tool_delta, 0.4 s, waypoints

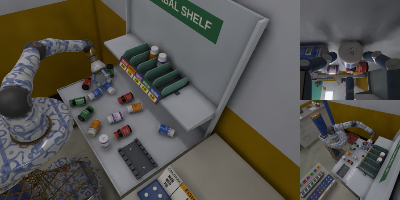R -222 940 936, 46 72 -51, 89 -35 31, 62, tips 0 -37 146, 33 19 147, -37 21 146. Base. Camera 1728, 4 76 65, 100 -5 0

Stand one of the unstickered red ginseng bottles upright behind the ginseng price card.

R456503498522508529496t500500500i500500499m504498500 B500500500
